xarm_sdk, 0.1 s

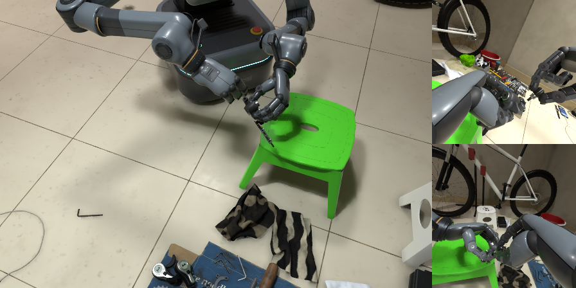R 565 -162 409, -1 52 -85, 94 29 17, 1, tips 18 33 123, 24 57 125, 6 45 63, -14 43 56. L 584 -120 344, 4 -86 -51, -100 -2 -3, 23, tips 17 -25 123, 25 -67 124, 6 -63 125, -14 -60 120. Camera 1132 -464 1052, -55 23 -81, 39 92 0
right.set_servo_cartesian([564.7, -162.1, 409.4, 168.6, -29.3, 113.1])
right.set_gripper_position(8)
right.move_thumb(17.9, 33.4, 123.4)
right.move_index(24.4, 57.0, 124.8)
right.move_middle(5.6, 44.7, 63.4)
right.move_ring(-13.6, 42.9, 56.4)
left.set_servo_cartesian([583.9, -119.7, 344.5, -176.1, -59.4, -92.1])
left.set_gripper_position(205)
left.move_thumb(16.8, -25.3, 123.2)
left.move_index(25.3, -66.7, 124.3)
left.move_middle(5.6, -63.2, 124.7)
left.move_ring(-13.8, -60.2, 120.5)

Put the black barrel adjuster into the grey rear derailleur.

right.set_servo_cartesian([564.1, -158.3, 401.4, 168.5, -29.3, 113.0])
right.set_gripper_position(0)
right.move_thumb(21.1, 45.9, 119.9)
right.move_index(23.4, 44.8, 120.4)
right.move_ring(-13.4, 42.5, 56.4)
left.set_servo_cartesian([583.9, -119.5, 345.1, -176.1, -59.3, -92.0])
left.set_gripper_position(77)
left.move_thumb(21.8, -61.4, 108.8)
left.move_index(23.3, -45.2, 116.7)
left.move_middle(5.6, -50.8, 119.3)
left.move_ring(-13.8, -57.3, 119.5)
